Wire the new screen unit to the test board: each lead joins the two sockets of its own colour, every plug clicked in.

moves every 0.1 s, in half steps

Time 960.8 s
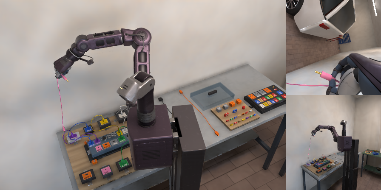C541 R392684503458586527436493423000t514531590i516545592m505538553r492536547l482535543e489652522

hold
hold
R493502475
R486502451
R479502428
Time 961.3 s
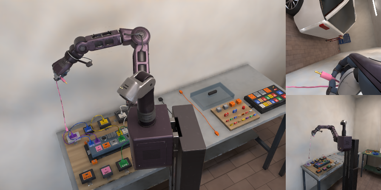C541 R391684498458586528436493424000t514531590i516545592m505538553r492536547l482535543e487649521

R475502414e464462467
R473504409i501494496e457468469
R473506414t502507497i501493496e454474473
R478506426t502508496i501492495e459480476
R483504442t502510495i501491494e468486481
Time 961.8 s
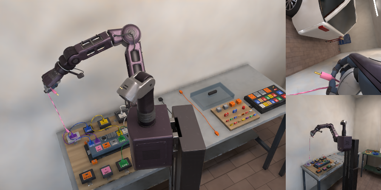C541 R384685478458586528436494424000t514531590i518545592m505538553r492536547l482535543e477641513

R492502466t502508496i500492495e482494490
Rt502505498i500495497e494500498
hold
Rt501505498
hold
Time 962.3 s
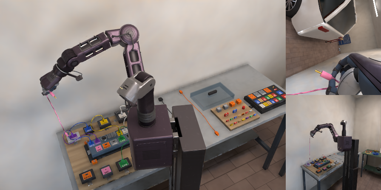C541 R384685476458586528436493424000t514531590i517545592m505538553r492536547l482535543e475641512

hold
hold
hold
hold
hold
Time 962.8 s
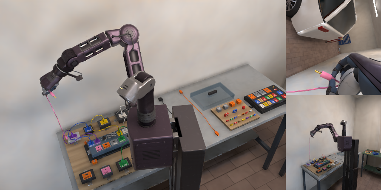C541 R384685476458586528436493424000t514531590i517545592m505538553r492536547l482535543e475641512

hold
hold
hold
hold
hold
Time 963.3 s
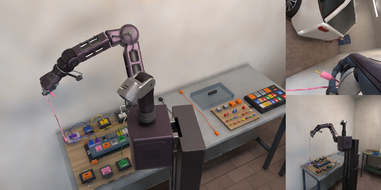C541 R384685476458586528436493424000t514531590i517545592m505538553r492536547l482535543e475641512

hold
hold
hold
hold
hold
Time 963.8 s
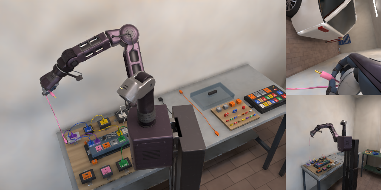C541 R384685476458586528436493424000t514531590i517545592m505538553r492536547l482535543e475641512

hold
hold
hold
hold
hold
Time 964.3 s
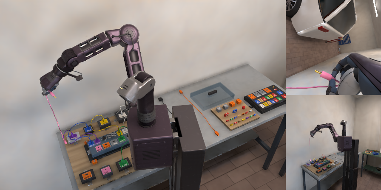C541 R384685476458586528436493424000t514531590i517545592m505538553r492536547l482535543e475641512

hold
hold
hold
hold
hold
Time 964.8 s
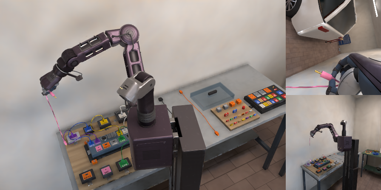C541 R384685476458586528436493424000t514531590i517545592m505538553r492536547l482535543e475641512

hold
Re498506506
Re491520520
Re485534533
Re481542538
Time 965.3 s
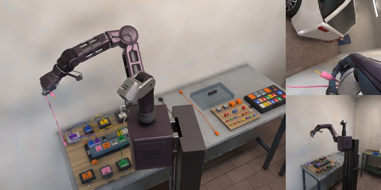C541 R384685476458586528436493424000t514531590i517545592m505538553r492536547l482535543e474644515

R500524500e480546536
R499554502e483538528
R497582503e486528518
R496594505e485522514
R499602502e480522510
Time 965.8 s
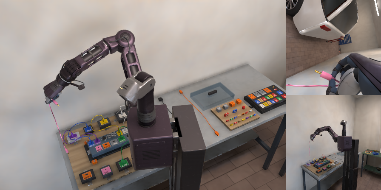C541 R383701477458586528436493424000t514531590i517545592m505538553r492536547l482535543e469652521

R502602494e473526512
R502598494
R499590504
R491570527
R486546550
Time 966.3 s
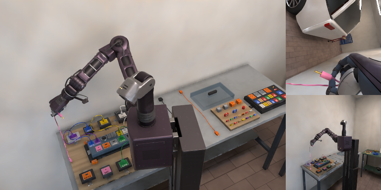C541 R382722480458586528436493424000t514531590i517545592m505538553r492536547l482535543e463662526

R482534563503502503500
R480534567506504508500
R480540567508504513500
R481544565512504516500
R480544569515506518500
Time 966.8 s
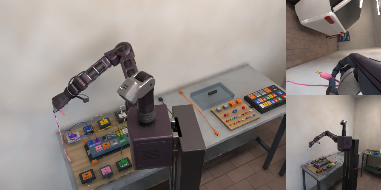C541 R377731497451581534435492425000t514531590i517545592m505538553r492536547l482535543e467674532

R479542573515506518500
R476540581515506518500
R475538584513504517500
R475540584514504515500t501506497
R476544582514506515500
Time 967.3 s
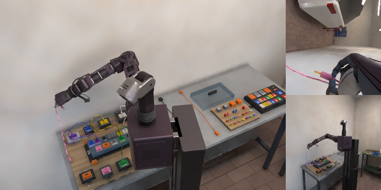C541 R371740516443570543433491426000t514531590i517545592m505538553r492536547l482535543e471690536

R478560575513506517500i500494497
R479576565513506517500t501507497
R492592544513504517500t502506497
R510600520512504516500t502507497i502493496
R542594488510504514500t502509496i502491495
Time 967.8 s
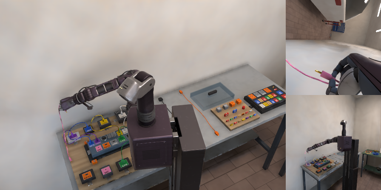C541 R369761531436555553431489428000t514531590i517545592m505538553r492536547l482535543e475718534

R570572459509504511500t501507497i501493496
R589552440508504509500t501505498i500495497
R595542432508504509500
R596540430508504509500t502507497i501493496
R594538429506504508500t502508496i501492495
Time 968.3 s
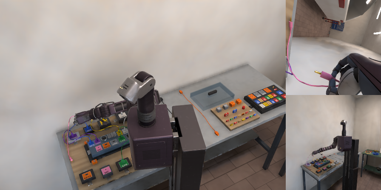C541 R391773516434547558430488429000t514531590i517545592m505538553r492536547l482535543e498742522

R592538431506502508500t502509495i501491494
R592540429506502506500t502510494i501490493
R587548433504502506500t502511494i501489493
R577560439504502506500t502509496i502490494
R551570458t502507497i502492495
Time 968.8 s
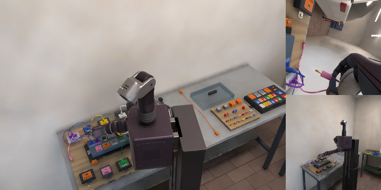C541 R412785501432541561429488430000t514531589i516545592m505538553r492536547l482535543e521755498

R524574476501500503500t501504498i501494497
R505556491
R499528497t501505498
hold
hold
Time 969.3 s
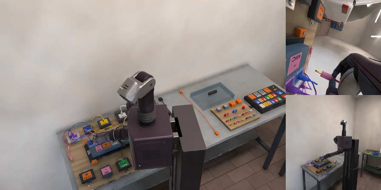C541 R414793499432540561430487430000t514530590i516545592m505538553r492536547l482535543e523759488

R497520503
R494540506501500498500
R494552506
R494548504
R497532503
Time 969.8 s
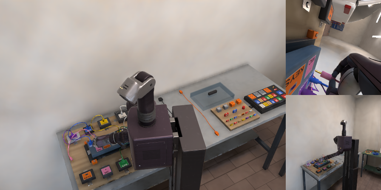C541 R413803501432540561430488430000t514530590i516545592m505538553r492536547l482535543e520762485

hold
hold
hold
R497504497
R497508497
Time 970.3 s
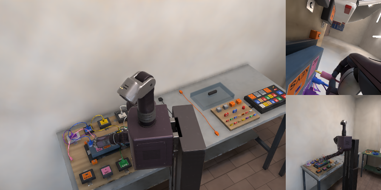C541 R413803501432540561429488430000t514530590i516545592m505538553r492536547l482535543e519762484

R499510496
R501512496
R504510495
R504508493
R504506493
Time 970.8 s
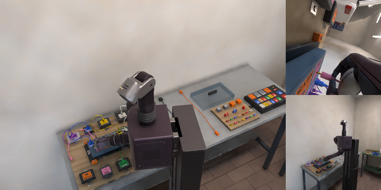C541 R413806500432540561429488430000t513530590i516545592m505538553r492536547l482535543e519763482

hold
Rt502506498
Rt503507497i502493496
Rt503509496i502492495
R500506500t503510495i502490494
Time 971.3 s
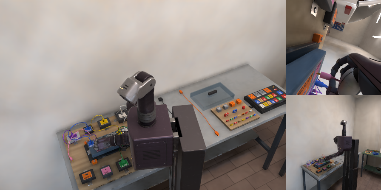C541 R413806500432540561430488430000t515531590i519545592m505538553r492536547l482535543e519763482

R500514500501500503500t502511495i500489493
R499520502i500488492
R499524502499500502500t503511495
R499522502
hold
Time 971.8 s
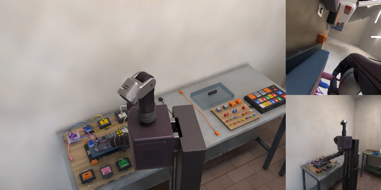C541 R413809500431539561430486430000t512532589i516545592m505538553r492536547l482535543e518765479

R500512500
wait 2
R501504498t502505498i501494497
R501500498t500501500i500499500
R501500498t500498500i500502500
Rt500496500i500504500
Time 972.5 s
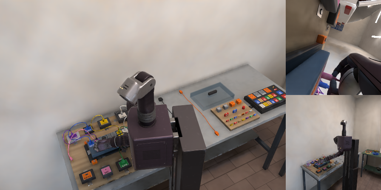C541 R413809500432540561430487430000t512530590i515547592m505538553r492536547l482535543e518765480

Rt500496500i500504499
hold
Rt501499500i499503499m500499503r500500501l500500501
Rt502500501m500499506r500498505l500498505
Rt502500501i500501500m500498506r500499504l500499503
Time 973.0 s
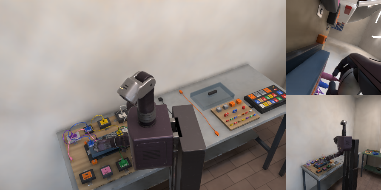C541 R413809500432539561430487430005t513527590i515552591m505536557r492535550l482534545e518765479

R507496492m500500505l501498503
R519486481t501499500m500501504r500498503l501499503
R528474473m500501503r500498503
R528462473
R521444481r500500501l500500501
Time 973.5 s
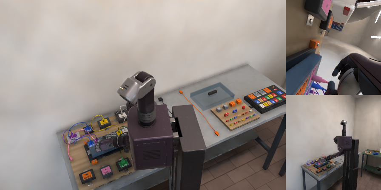C541 R418802495432539561430487430006t514526590i515552591m505537562r492533554l482533549e524762478

R509424492r500501501l500500501
R501418498
R498426499r500501501
R499448497
R501474498
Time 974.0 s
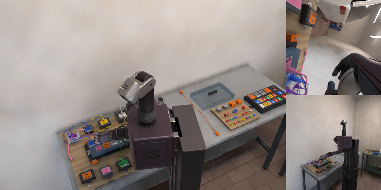C541 R419786495432540561430487430006t514526590i515552591m505537562r492534555l482533550e529755486

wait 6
R498502499
hold
hold
R499502497
hold
hold
hold
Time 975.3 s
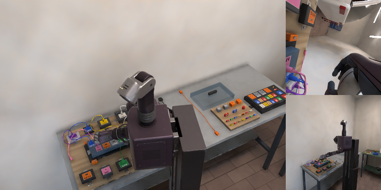C541 R419786495431539561430487430006t514526590i515552591m505537562r492534555l482533550e529755486

Re501510503
R500498500e504516508
Re503520516
Re504522520
Re501526523
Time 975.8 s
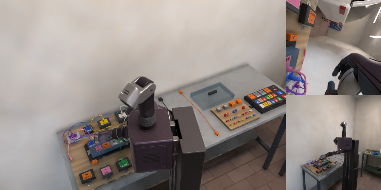C541 R419786495431540561430487430006t514526590i515552591m505537562r492534555l482533550e530759489

R499500497e501528523
Re500528525
Re500528525
Re499528523
Re498526520
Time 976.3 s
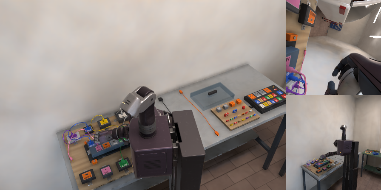C541 R419785495431540561430487430006t514526590i515552591m505537562r492534555l482533550e530765495

R498502499e497520516
Re498516512
hold
R501502498
hold
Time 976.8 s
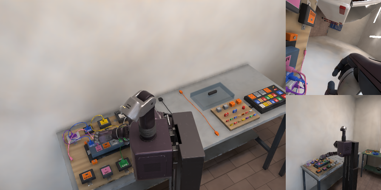C541 R419786495431539561430487430006t514526590i515552591m505537562r492534555l482533550e530769497

hold
hold
R490502499493502496500t500498500i499502500
R481502500483504488500
R472504502474504483500
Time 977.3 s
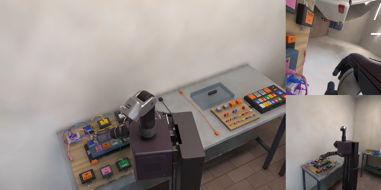C541 R417786495434547559428485432008t514525590i515554592m505537562r492534555l482533550e527769500

R468506502471504480500
R468506502469506478500
R466504502468506477500
R466504502468504477500
R465504504468504477500
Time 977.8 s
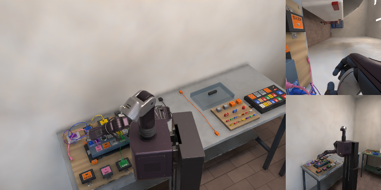C541 R409788496448572545422482440008t514524590i515554592m505537562r492534555l482533550e512767513

R465506504468506477500
R465504504467506479500
R466506502467506479500
R467506504467504479500
R465506504468504477500
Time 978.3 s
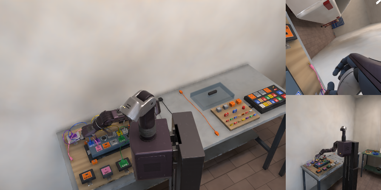C541 R401790496465590524416481449008t514524590i515554592m505537562r492534555l482533550e498761523

R465506504468504477500
R465506504468506477500
R467506504467506479500
R467506504467506479500
R465508504467506479500
